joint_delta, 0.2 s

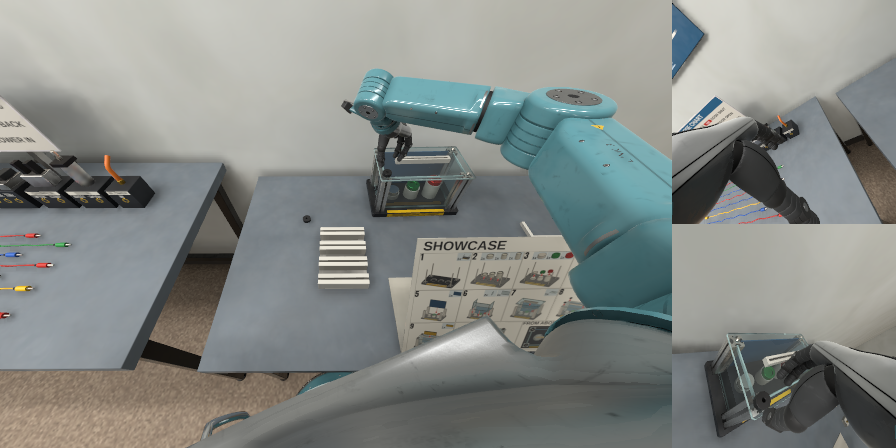R joints 92 40 -91 80 54 -102 114, 576 -349 1008, 0 0 -100, 25 -97 0, 44, tips 15 18 124, 24 76 125, 6 77 125. L joints 67 70 -18 118 77 -105 34, 423 377 1213, 0 0 -100, -100 0 0, 96, tips 15 12 123, 21 -106 124, 4 -106 125. Torso joints 341. Base. Head -20 52. Camera 127 -26 1390, 58 -21 -79, -34 -94 0

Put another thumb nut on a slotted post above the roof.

R500501500502500499501501t500500500i500500500m500500500 L499502501501501501500500 B499499511
